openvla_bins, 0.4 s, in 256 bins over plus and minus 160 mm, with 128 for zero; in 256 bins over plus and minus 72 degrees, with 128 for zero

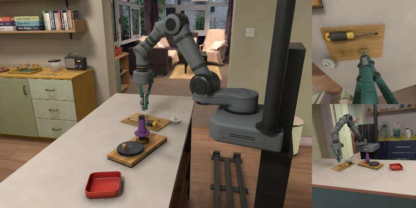R -63 19 1329, 2 95 32, -100 5 -9, 7. Base. Camera 520, -2 -94 -33

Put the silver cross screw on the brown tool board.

128 134 133 128 131 128 0 128 128 128
